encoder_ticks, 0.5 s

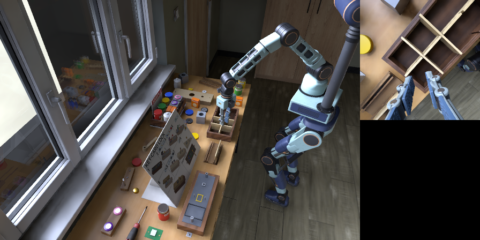R joints -53 43 -2 90 2 48 66, 375 426 130, 0 -1 -100, -28 -96 1, 26. Torso joints 355. Base. Camera -166 1540 1214, 46 -59 -66, -80 -59 -3
1448,2532,2021,3072,2069,2592,2798,26,355,0,0,2048

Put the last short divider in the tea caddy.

1351,2581,1960,2969,2121,2649,3073,26,355,0,0,2048
